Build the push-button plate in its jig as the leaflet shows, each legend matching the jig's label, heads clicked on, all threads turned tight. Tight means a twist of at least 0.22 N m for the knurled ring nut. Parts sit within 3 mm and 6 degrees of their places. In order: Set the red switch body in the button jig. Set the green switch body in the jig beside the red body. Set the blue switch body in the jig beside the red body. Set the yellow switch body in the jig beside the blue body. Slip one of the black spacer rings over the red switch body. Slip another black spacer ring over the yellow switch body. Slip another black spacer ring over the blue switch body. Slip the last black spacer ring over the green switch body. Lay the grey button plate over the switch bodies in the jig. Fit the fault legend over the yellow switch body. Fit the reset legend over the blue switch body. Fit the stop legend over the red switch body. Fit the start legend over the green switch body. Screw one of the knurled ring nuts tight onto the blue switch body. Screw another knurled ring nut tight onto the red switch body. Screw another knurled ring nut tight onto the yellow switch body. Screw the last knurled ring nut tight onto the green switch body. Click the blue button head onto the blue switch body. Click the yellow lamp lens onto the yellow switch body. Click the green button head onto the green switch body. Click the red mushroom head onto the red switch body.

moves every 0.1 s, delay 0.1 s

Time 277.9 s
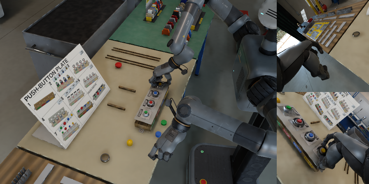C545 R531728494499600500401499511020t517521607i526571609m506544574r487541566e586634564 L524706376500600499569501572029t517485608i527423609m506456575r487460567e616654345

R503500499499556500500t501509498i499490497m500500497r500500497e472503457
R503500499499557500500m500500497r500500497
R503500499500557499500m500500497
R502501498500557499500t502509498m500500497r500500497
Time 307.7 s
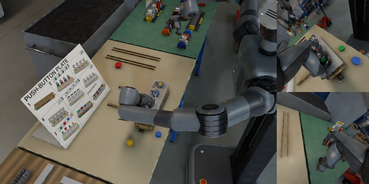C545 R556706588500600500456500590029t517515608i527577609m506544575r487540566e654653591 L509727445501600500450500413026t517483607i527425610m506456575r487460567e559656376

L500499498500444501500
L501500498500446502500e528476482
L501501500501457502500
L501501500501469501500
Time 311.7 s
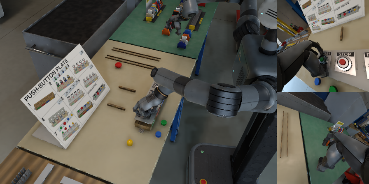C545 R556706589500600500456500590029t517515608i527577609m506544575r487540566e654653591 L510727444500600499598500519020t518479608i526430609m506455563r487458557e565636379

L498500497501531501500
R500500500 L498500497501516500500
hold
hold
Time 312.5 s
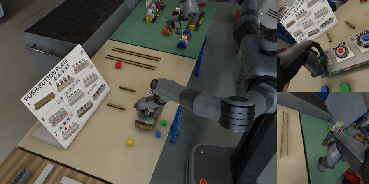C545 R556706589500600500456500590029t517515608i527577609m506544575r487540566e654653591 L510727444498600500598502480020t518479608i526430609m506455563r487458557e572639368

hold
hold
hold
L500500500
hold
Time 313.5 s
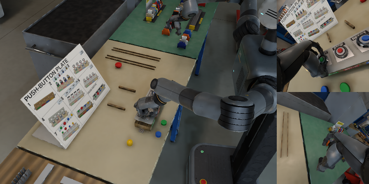C545 R556706589500600500456500590029t517515608i527577609m506544575r487540566e654653591 L510727444498600500598502480020t517479608i526430609m506455563r486457557e572639369

L499499496500490499500i500499500r500501500
L499498496501481500500t500502500i500498500
L501498498500467500500t499502500i500498499
L502498499500454500500t499503499i500497499
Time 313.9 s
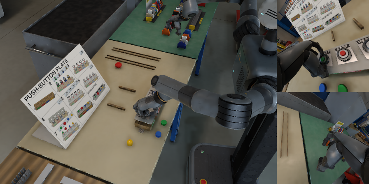C545 R556706589500600500456500590029t517515608i527577609m506544575r487540566e654653591 L510727443499600500600501495023t517480608i526428610m506455563r487458557e571638370

L502499501499446501500t500502500m500500501r500500501e472495544
L502499502499443501500m500501505r500501505
L502499503499442501500t501500500m500502507
L502500502499443500500m500502507r500501505
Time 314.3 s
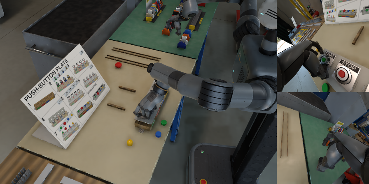C545 R556706589500600500456500590029t517515608i527577609m506544575r487540566e654653591 L510727443499600500576501565027t517483608i527425609m506455565r487458558e560637386

L502500502500443500500m500500506r500501505e482515535
L502500503500443500500m500500505r500501505
L501500503500444500500
L500500503500444500500m500500502
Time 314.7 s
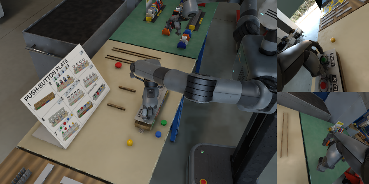C545 R556706589500600500456499590029t517515608i527577609m506544575r487540566e654653591 L511727444500600499490501599026t517483608i527425609m506457574r487460566e552643401

L499500502500444500500e493515512
L499501502500444500500
L498500503500443501500
L499501501500444501500
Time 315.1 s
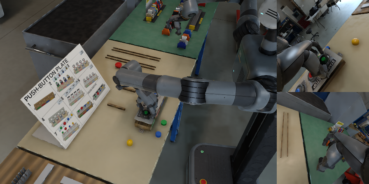C545 R556706589500600500456500590029t517515608i527577609m506544575r487540566e654652591 L511727445501600499419502559026t517483608i527425609m506457575r487460566e549651406

L498500500501444501500e503509476
L498501500501444501500
L498501500501443501500
L499500499501443500500
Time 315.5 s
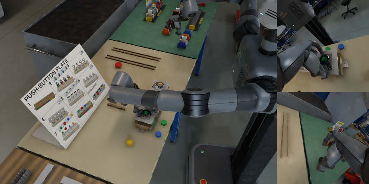C545 R556706589500600500456500590029t517515608i527577609m506544575r487540566e654653591 L510727446501600500402501478026t517483608i527425609m506456575r487460566e549657396

L499500498501443500500
L499500498501444501500
L499500498500444501500
L499500499500443501500
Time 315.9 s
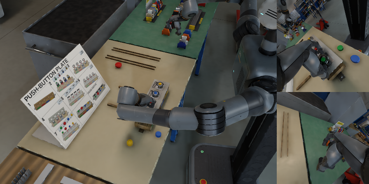C545 R556706588500600500456500590029t517515608i527577609m506544575r487540566e654653591 L509727445501600500452501412026t517483608i527425609m506456575r487460566e558656378

L500500499500443501500
L501500498500444502500
L501500498501452502500
L502501499501464502500
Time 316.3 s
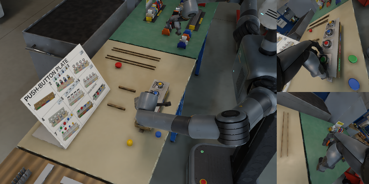C545 R556706588500600500456500590029t517515608i527577609m506544575r487540566e654653591 L508727444501600500524500403026t517483608i527425609m506456575r487460566e571649364

L501501500501478501500
L500500501501490500500
hold
hold
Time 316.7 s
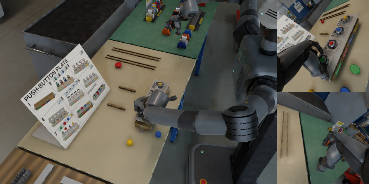C545 R556706589500600500456500590029t517515608i527577609m506544575r487540566e654653591 L509727444499600502557502418026t517483608i527425609m506456575r487460566e575644363

hold
hold
L500500500499501500500t500497500i500503500
L500500500499502500500t500495500i499505500
L500500500500504500500
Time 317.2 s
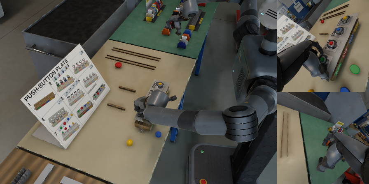C545 R556706589500600500456500590029t517515608i527577609m506544575r487540566e654653591 L509727444500600501557501418025t517482608i527425609m506456575r487460566e575643363

L500500500501508500500t500501500i499505500
L500500501500517500500t500500499i500501500
L500500501500526500500t501496499i500504498m500500498r500499498
L500501501500539500500t501491498i500507497m500500497r500500497
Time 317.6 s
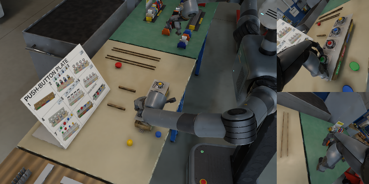C545 R557706588500600500456500590029t517515608i527577609m506544575r487540566e654653591 L509727444500600501545501411022t517482608i526429609m506456575r487460566e574647363

L500500501500550500500t500490498i499508497e475517518
L500500502501556500500t500490498i499510497m500500497r500500497
L500499503501557500500t500490498m500500497r500500497
L500499503500556500500m500500497
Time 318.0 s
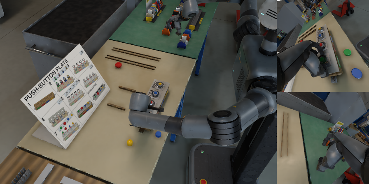C545 R556706588500600500456499590029t517515608i527577609m506544575r487540566e654653591 L509728444500600501478501402020t517479607i526430609m506456572r487460563e565654369

L501500502499557500500i499510496m500500497r500500497
L501500502499556500500e475504547
L501499502499556500500m500500497r500499497
L502499501499557500500
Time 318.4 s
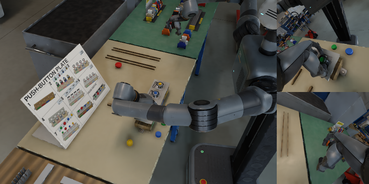C545 R556706588500600501456499590029t517515608i527577609m506544575r487540566e654653591 L510728444501600502418502442020t517479608i526430609m506456568r487460560e553659386

L502499501499557500500m500500497r500499498
L502499500498556500500
L502499499498557501500e499482523
L502499499499557501500m500499498r500499499
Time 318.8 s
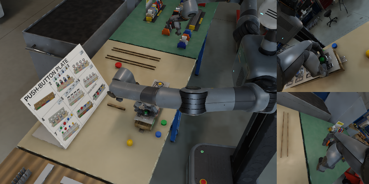C545 R556706588500600500456500590029t517515608i527577609m506544575r487540566e654653591 L510728445502600501405501532020t517479608i526430609m506456565r487459557e548657401

L502499498499557500500
L502499498499556500500
L501499497499557501500
L501499496499557501500e511474487
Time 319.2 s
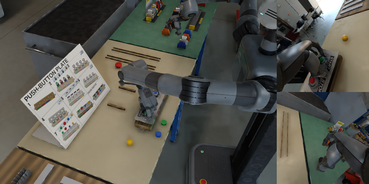C545 R556707589500600500456500590029t517515608i527577609m506544575r487540566e654653591 L511728444502600500460500592020t517479608i526430609m506455563r486458556e550649404

R501499499 L500499495499557501500e514475481
L500500495499557501500e516479474
R500499498 L499501496499557501500e519483466
L499501496499557501500e521488462
